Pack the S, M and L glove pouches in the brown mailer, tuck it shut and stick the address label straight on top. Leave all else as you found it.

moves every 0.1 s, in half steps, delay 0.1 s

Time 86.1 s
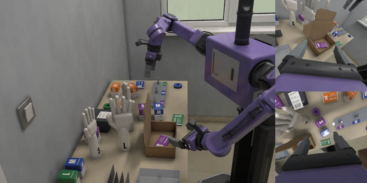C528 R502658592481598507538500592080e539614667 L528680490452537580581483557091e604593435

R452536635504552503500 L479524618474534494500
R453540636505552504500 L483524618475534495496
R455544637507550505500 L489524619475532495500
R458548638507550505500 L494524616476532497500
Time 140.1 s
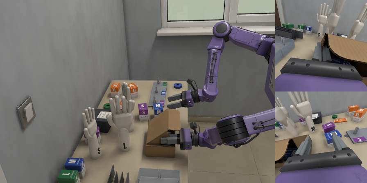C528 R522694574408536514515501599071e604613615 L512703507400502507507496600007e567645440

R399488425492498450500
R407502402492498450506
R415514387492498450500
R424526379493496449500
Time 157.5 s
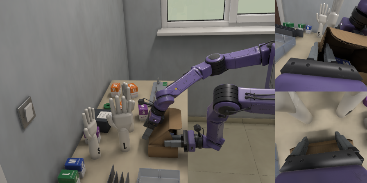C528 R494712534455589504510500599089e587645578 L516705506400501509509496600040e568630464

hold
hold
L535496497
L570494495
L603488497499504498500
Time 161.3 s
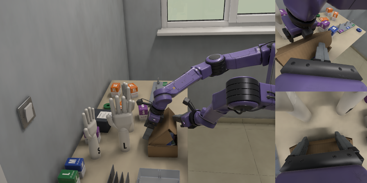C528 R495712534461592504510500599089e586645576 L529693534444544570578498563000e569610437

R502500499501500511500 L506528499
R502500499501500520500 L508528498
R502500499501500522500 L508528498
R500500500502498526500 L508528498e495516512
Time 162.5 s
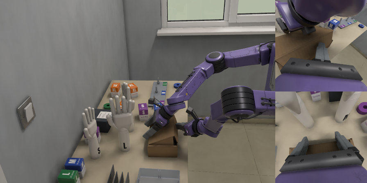C528 R495710534432573507511500599089e589647587 L533704533444544571578498563000e567618439

hold
hold
R500506500499498494500 L500498500
R500506500499498489500 L504494500
R500506500498500483500 L502488499
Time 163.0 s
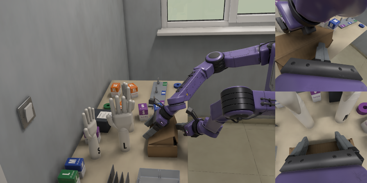C528 R495711534432573507510500599090e589647587 L534705533444544570578498563000e567618439

R500506500499500480500 L496482500
R500506500500500482500 L487482500
R502506499499500485500 L480486501
L476492502
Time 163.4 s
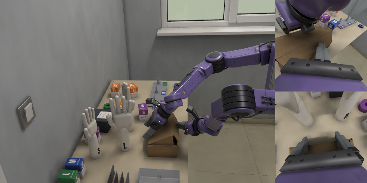C528 R495711534440580506510500599090e588646585 L533702533444544570578498563000e568616438

L476496502
L480498501
hold
hold
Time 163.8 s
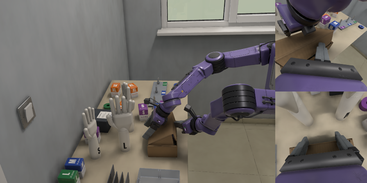C528 R495711534442581506510500599090e588646584 L531701533444544571578498563000e568616438

hold
hold
R503502501502500504500 L493510499
R502502499502500508500 L496516500
R502502499502500512500 L496520500
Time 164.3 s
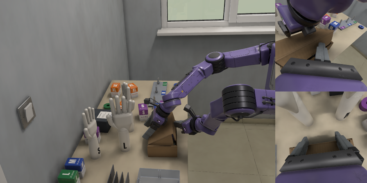C528 R495711534441580506510500599090e588646585 L531702533444544571578498562000e568617438

R502502499501500515500 L497522499
R504502498501500515500 L499520498
R504502498500498513500 L499518498
R504504498500498509500
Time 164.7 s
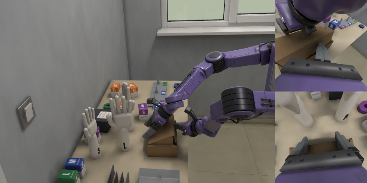C528 R495710534433574507510500599090e589646587 L532705533444544571578498562000e567619438

L497508499
hold
hold
hold
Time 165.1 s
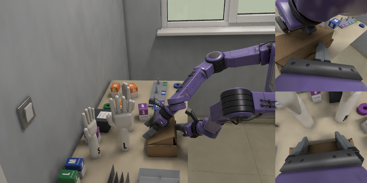C528 R495710534431572507510500599090e589647588 L533706533444544571578498563000e567619438

R502504499500500509500 L516498483e503488496
R500500500501500520500e509518513 L532492462
R500498500504500532500 L530480434494498494500
R500496500505500538500 L516468415488498490500
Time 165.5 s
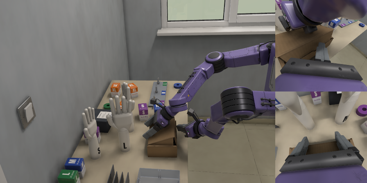C528 R494710534425566508511500599089e590648589 L536705528444545570578498563000e568616435

R500496500505498543500 L496458400484500486500
R500494500505498543500 L486458397483500484500
R502494499505498543500 L482464407484500486500
R502494499504500541500 L485472424487500489500
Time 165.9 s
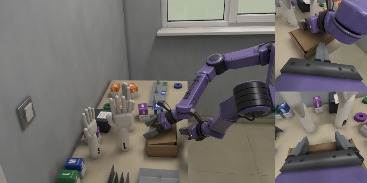C528 R495709534413548509510500599089e591652590 L535698513448555565577498563000e575605423

R502496499503498535500 L490482451
R503492501503498528500 L494490476495500496500
R505474509505496518500
R510452522510492510494 L496500497
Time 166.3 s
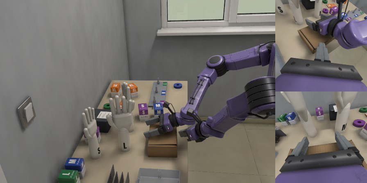C528 R495706534406534509510500600089e592653591 L534696507449558563577498563000e578601419

R516442548520486503500
R522446567530478500494
R529458584535474497500
R533470591539472497494
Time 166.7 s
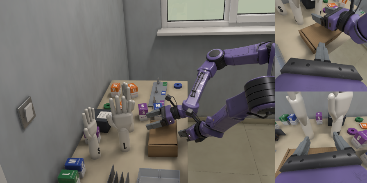C528 R499698545405532503498484599073e595646603 L534696506449559563577498563000e578601419

R531474592539472497500
R531476592540472499495
R531476592538472500500
R533476591538470500495
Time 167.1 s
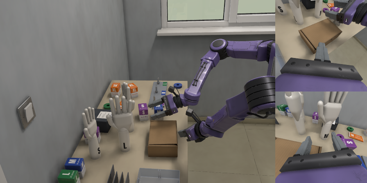C528 R503694558406533497485465592067e603638617 L534696506449559563577498563000e578601419

R533476591538470500500
R532478590538470500495
R532480590538470503500
R532480590538470503496
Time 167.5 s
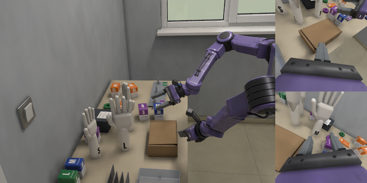C528 R508691573407534488470446579057e615632628 L534696507449559563577498563000e578601419

R532482590538470503500 L500500500
R531482588537470501495
R531484588537470501500
R531484588538468503497
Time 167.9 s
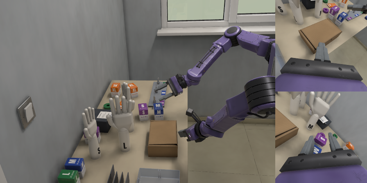C528 R514687589409537479458429557045e628628635 L534696507449559563577498563000e578601419

R531484588538468503500
R533484587536468504500
R533484587536468504500
R533486587536468504500
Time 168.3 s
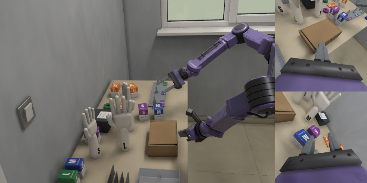C528 R519685603413540471452419533045e639627639 L534696507449559563577498563000e578601419

R533486587536468504500
R531486588536468504500
R533488587536468504500
R532488585537466505500
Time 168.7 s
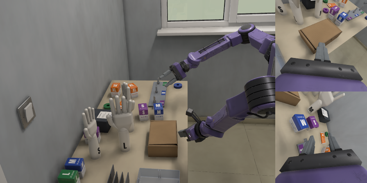C528 R524682617418545465450414507045e648629641 L534696507449559563577498563000e578601419

R534488584535466506500
R533490582533466507500
R529490575529470507500
R524490562524476507500
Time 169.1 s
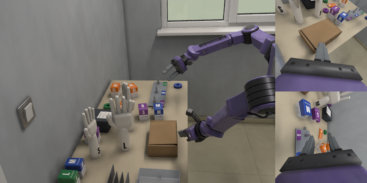C528 R529681630423549459454413482045e651630641 L534696507449559563577498563000e578601419

R514494540516484505500
R509496520
hold
hold
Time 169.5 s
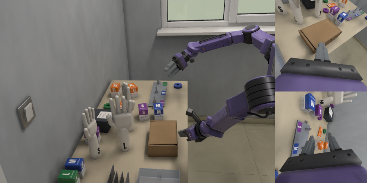C528 R531680634424550457457413475045e652630641 L534696507449559563577498563000e578601419

hold
B501500501
B507500511
B518500528
R493502495 B529501546
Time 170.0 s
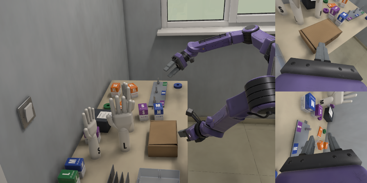C528 R528680632425549456458413475045e644630641 L533696504448559562576499565000e578601416

L491506496 B537502558
R487506493 B539502561
B535502554
B526501540
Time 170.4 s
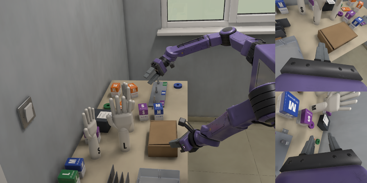C528 R487681604435550443462413467045e605630636 L516697481438559552563498578000e579601404

R511494503 B514501521
hold
R509496509 L506496506
hold
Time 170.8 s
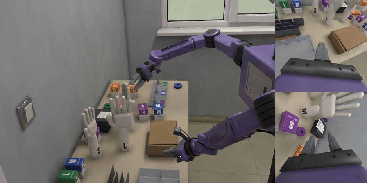C528 R481680598437550441464413466045e597630635 L515696476436559549560498580000e579601401

hold
hold
hold
hold
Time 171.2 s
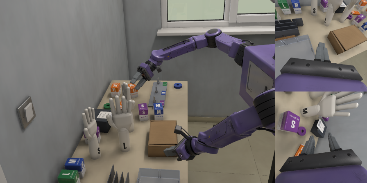C528 R482680599437550441464413466045e597630635 L515696476436559549560498580000e579601401

hold
hold
R499500498 L499500498
hold
